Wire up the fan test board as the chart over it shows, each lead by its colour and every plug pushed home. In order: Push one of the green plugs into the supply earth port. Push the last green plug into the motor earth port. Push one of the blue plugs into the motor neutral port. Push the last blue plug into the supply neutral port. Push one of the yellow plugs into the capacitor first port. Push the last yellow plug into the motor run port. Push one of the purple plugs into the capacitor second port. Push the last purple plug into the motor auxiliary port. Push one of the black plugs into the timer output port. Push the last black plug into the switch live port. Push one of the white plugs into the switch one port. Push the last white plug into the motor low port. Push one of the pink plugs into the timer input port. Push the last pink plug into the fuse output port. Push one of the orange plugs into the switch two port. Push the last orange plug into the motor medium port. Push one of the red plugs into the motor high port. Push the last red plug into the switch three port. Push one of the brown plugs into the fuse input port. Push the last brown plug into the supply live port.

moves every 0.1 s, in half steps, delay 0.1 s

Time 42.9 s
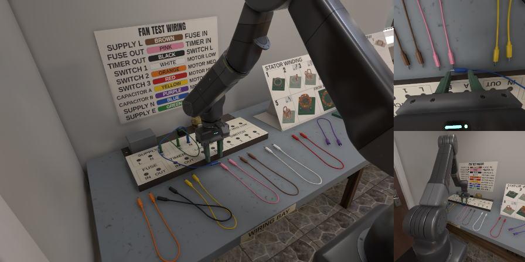C529 R506615414501600499412500453041e536484363

R501516498
hold
hold
R502498499500500500482
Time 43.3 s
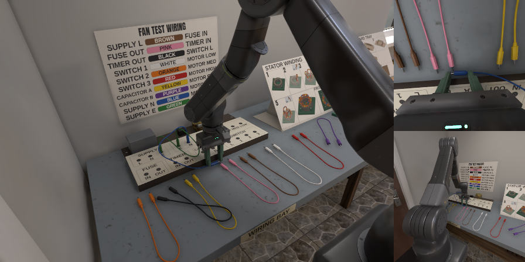C529 R506618414500600500412500452041e534486365

hold
hold
hold
hold
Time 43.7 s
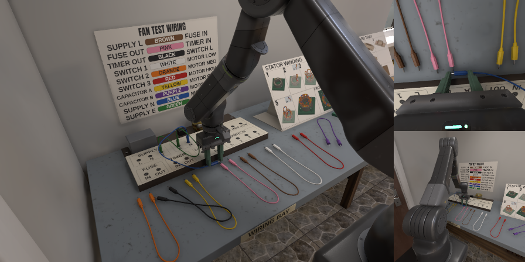C529 R506618414500600500412500452030e534486365

hold
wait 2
R496496486
R492494471
R488494453
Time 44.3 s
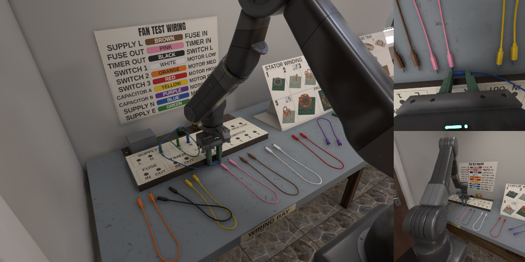C529 R505618413500600500412500452029e534486364

R487498444
R490500456
R495502474
R499502487
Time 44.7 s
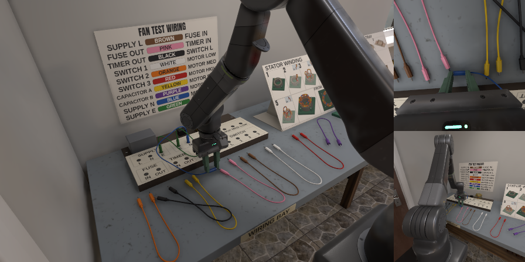C529 R502618403500600500412500452029e532483358

hold
hold
hold
hold
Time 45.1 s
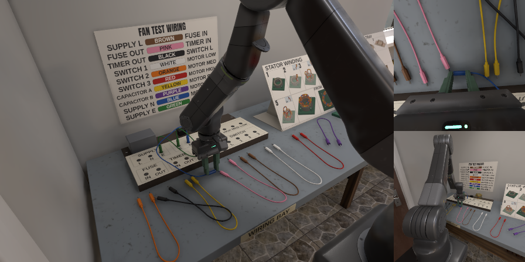C529 R502618402500600500412500452029e532483358

R502498499500500500514
hold
hold
hold
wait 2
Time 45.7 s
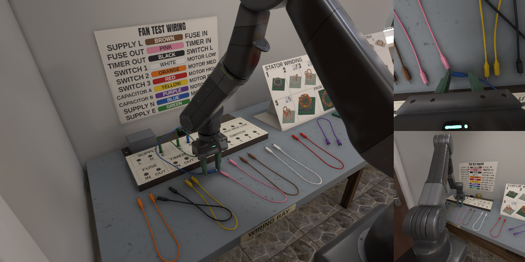C529 R502618402500600500412500452043e532483358

R500492500500500500481
R500478500
R499462498501490496500
R495450495501474490500
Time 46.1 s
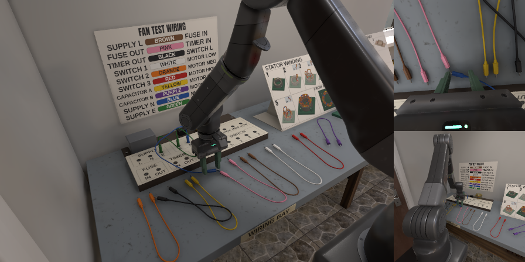C529 R502616402500600500412500452043e533482357

R488456490500450479500
R483470487497424466500
R479486486494408455500
R480492488492402448500
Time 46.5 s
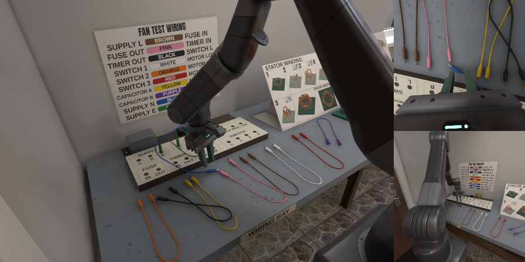C529 R500608400515599502436511424024e531481352

R482492489491402445500
R483492487488408440500
R482492489488420440500
R482494491490436449500
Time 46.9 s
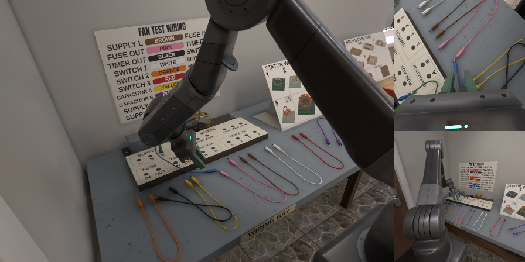C529 R495606398547586518508516402024e517490346

R488494492493454460500
R493496494495472474500
R497496497498486487500
hold
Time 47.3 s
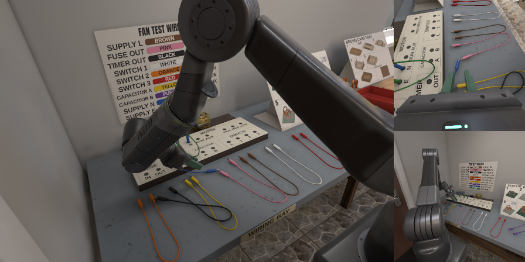C529 R491605396562571533546501411024e509498342

hold
R502500499500500500500
hold
hold
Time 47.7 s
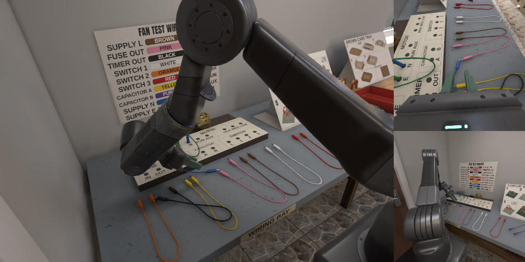C529 R491605396563569534548500412024e508498341

hold
R513504512498516506500
R526512524496534513500
R541528532495542517500
R547540532496538515500
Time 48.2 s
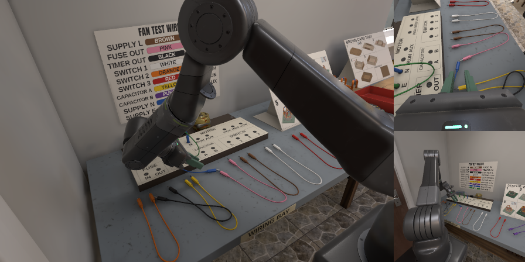C529 R494606398564573526537500407024e509499346

R542548520495526509500
R533546509
R518534503499502502500
R510520501501502502476
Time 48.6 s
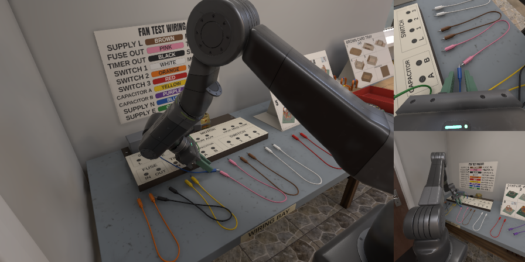C529 R502616403562578511518499402024e511502355

hold
R504500499500500500500
hold
hold
